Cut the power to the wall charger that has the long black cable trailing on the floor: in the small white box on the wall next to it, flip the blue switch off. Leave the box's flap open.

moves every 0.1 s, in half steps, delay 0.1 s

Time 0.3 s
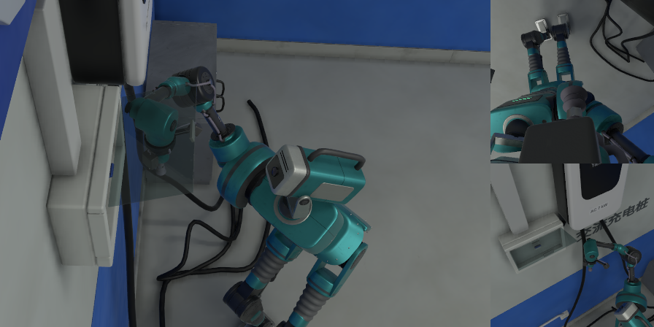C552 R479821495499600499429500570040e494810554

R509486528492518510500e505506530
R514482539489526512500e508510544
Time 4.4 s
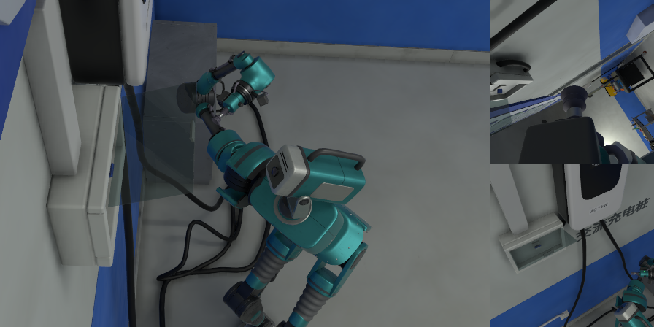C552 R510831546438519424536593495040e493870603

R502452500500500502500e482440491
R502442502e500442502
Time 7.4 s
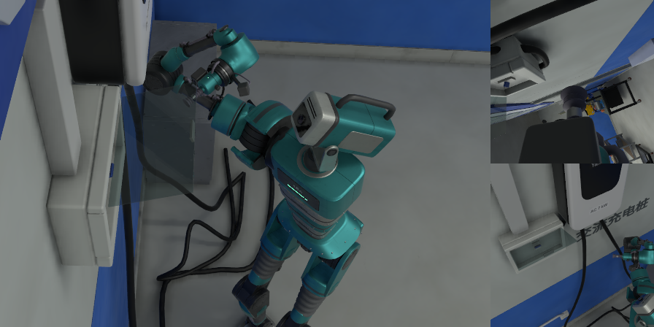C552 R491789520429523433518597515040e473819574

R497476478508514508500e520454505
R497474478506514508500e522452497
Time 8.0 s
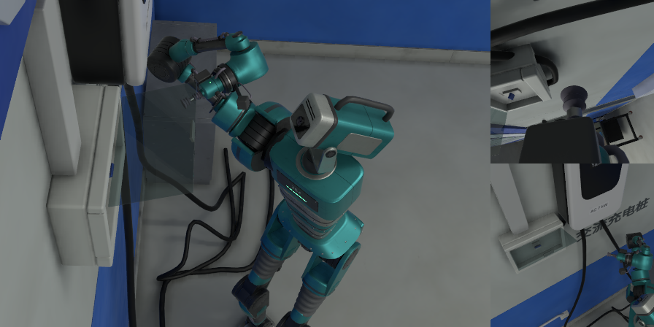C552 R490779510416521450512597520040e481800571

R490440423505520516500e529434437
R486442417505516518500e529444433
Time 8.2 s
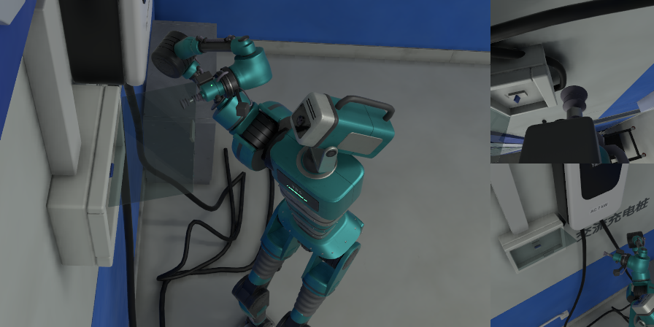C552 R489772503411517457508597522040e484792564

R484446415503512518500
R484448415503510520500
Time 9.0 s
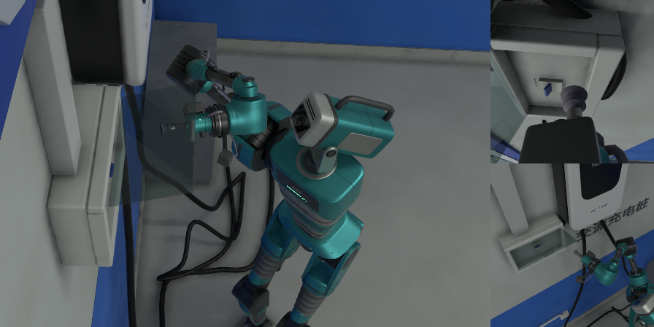C552 R481751464405490470481594528040e495781535

R484466407509496530500
R488470417509494528500
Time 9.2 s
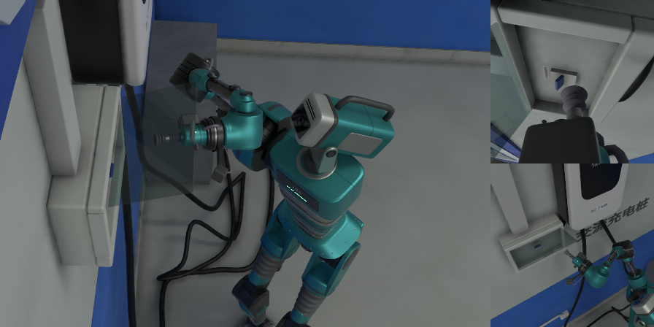C552 R478745452408478469468589532040e497781528

R493476430509494524500e520500459
R498484450505494518500e517498473
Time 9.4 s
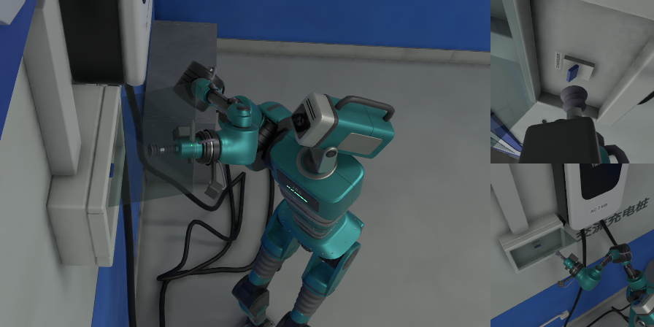C552 R477742444411470466459585534040e500781523

R500492468503496512500
R499498484504498506500
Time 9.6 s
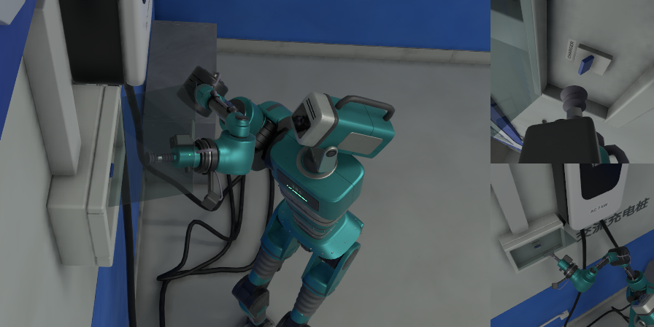C552 R478741441412467465455582534040e501781521

hold
hold
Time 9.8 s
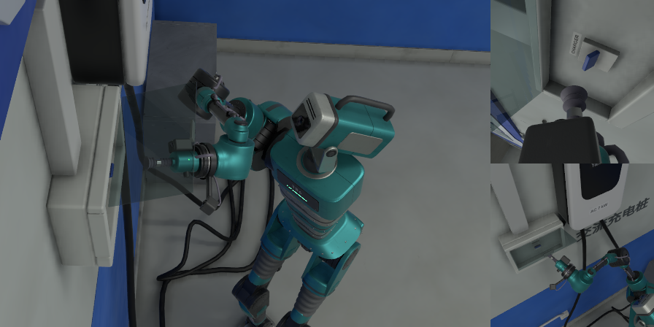C552 R477741439413466464454581535040e501781520

hold
R480492493
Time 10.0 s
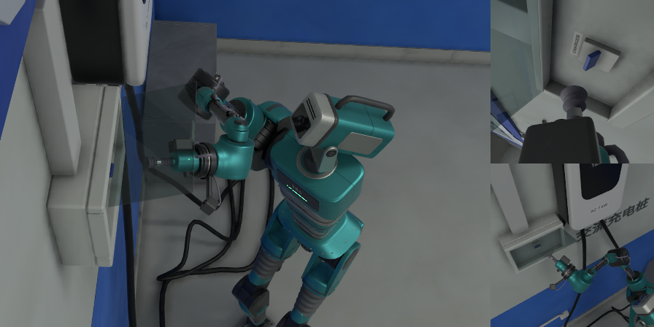C552 R478741440413466464453581535040e501781521

R461482486498498500500
R451476482
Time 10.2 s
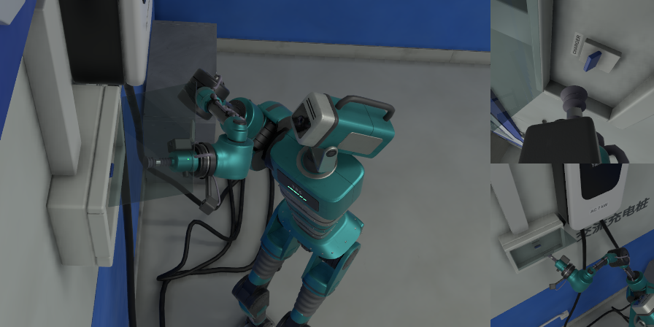C552 R473739438413466464453582535040e501782519

R447476481
R453482484
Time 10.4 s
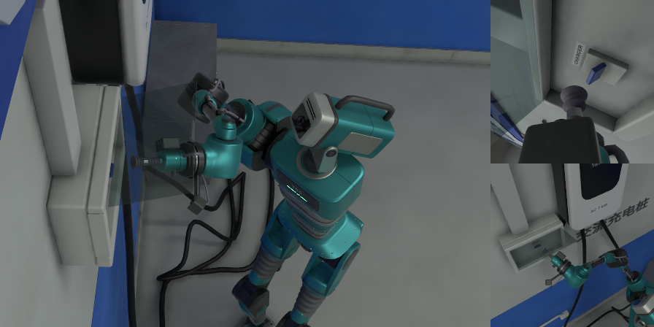C552 R469737437413466464453582534040e501783516

R463492488
R478502493
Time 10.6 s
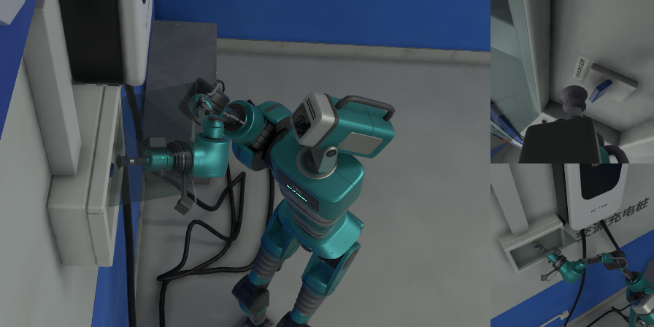C552 R464735435413466464453582534040e502784514

R490510498
R498516500
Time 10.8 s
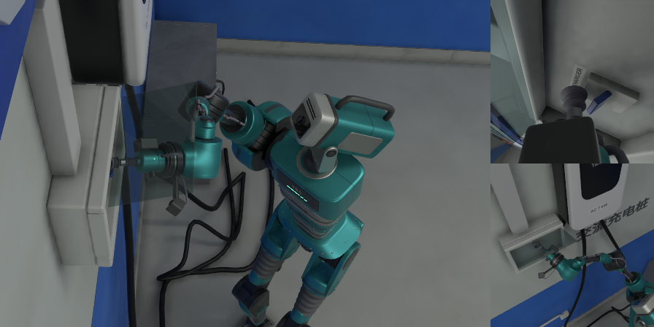C552 R462736434413466464453582534040e501784514

R500520500
R502522498
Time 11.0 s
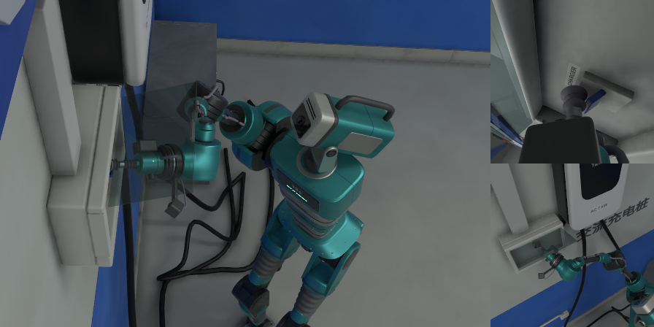C552 R462738434414465464453581534040e500784515

R502524498
R502526498
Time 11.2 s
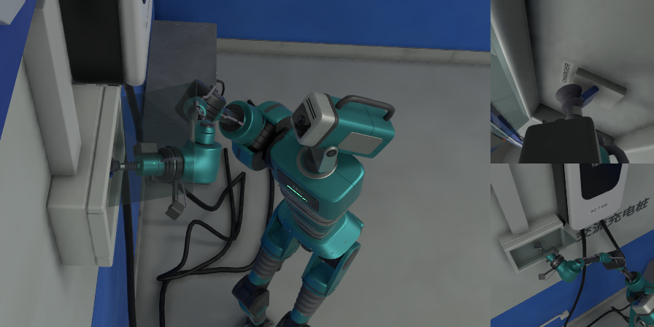C552 R462739434414465464452581534040e499785516

R500524498
R500510500
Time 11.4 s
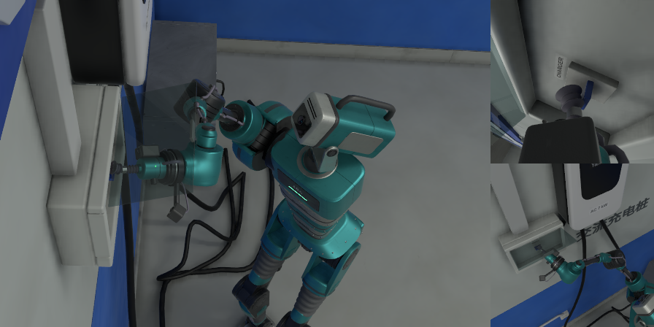C552 R463742434414465464453581534040e498785516

hold
hold
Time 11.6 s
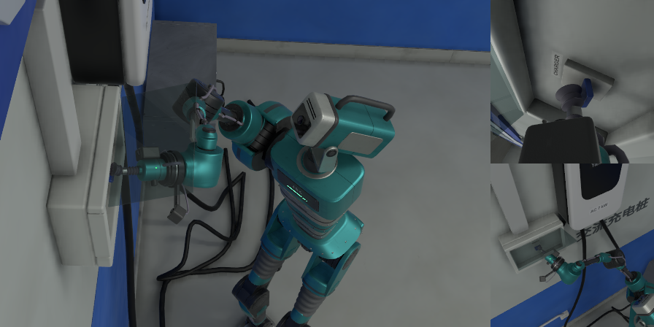C552 R463742434414465464452581534040e498785516

R510504502502502498500
R526502505502502496500
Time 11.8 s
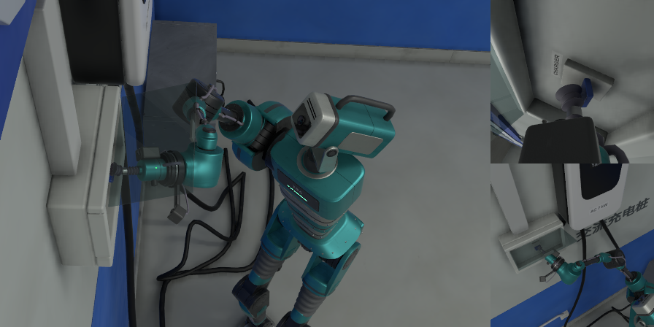C552 R464742434413466464454581535040e498785516

R554502511
R577502516
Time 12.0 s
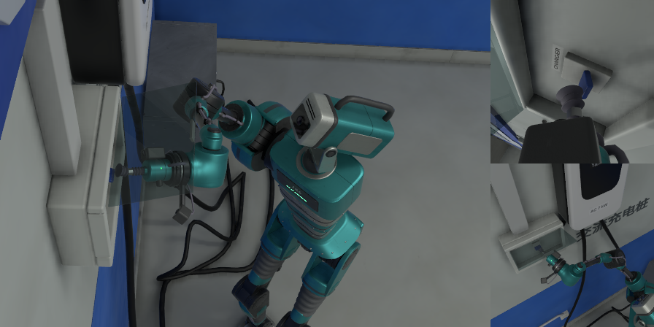C552 R471742436413466464454582535040e500783517

R589508516
R587514516
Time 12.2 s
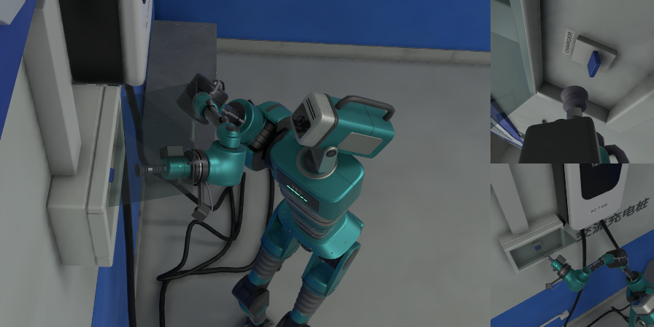C552 R481744438413466464454582535040e502781519

R571512513
R552508510
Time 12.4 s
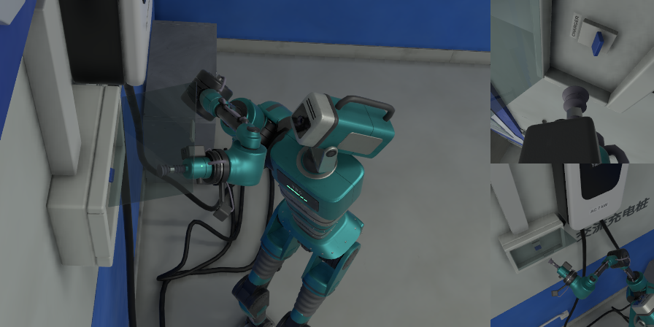C552 R489745439413466464454582535040e504779519

R526506505
hold
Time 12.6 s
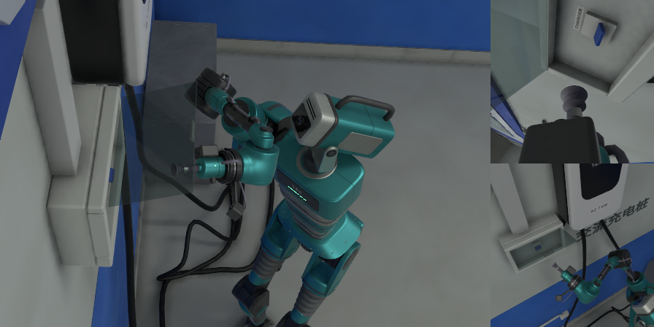C552 R491745440413466464454582535040e505779520

R498500498
hold
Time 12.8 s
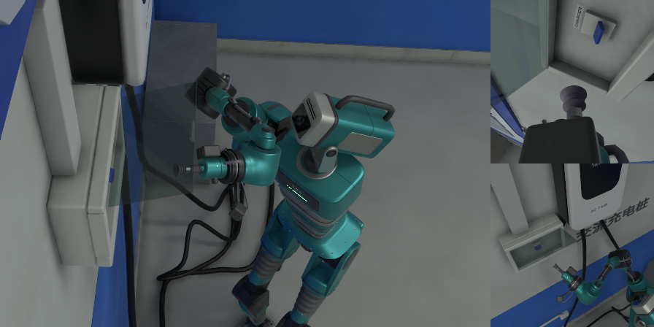C552 R490745440413467464454582535040e505779520

R500500500
hold
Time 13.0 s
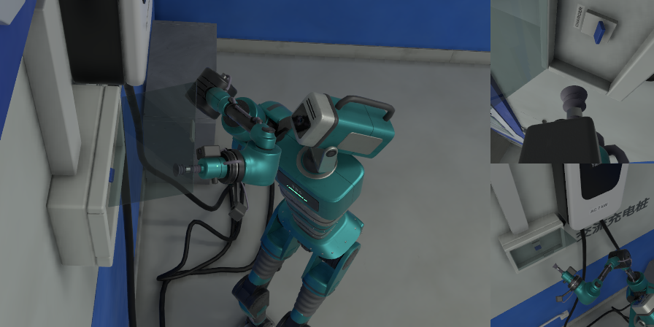C552 R491745439413466464454582535040e505779519

hold
hold
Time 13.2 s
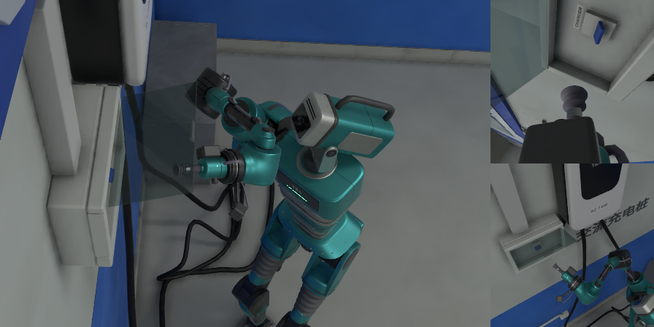C552 R491745440413467464454582535040e505779520

hold
hold
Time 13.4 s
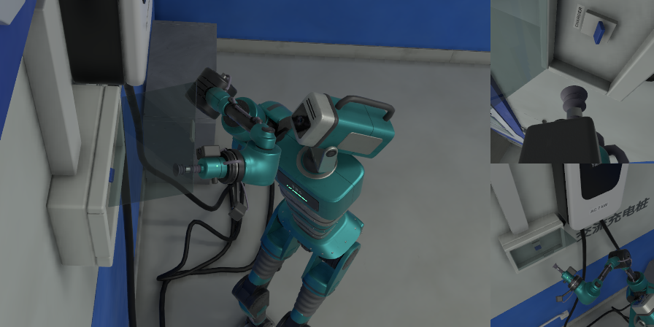C552 R491745440413467464454582535040e505779520

hold
hold
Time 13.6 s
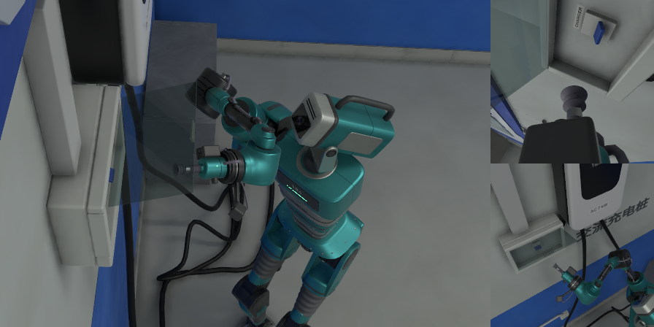C552 R491745440413467464454582535040e505779520

done
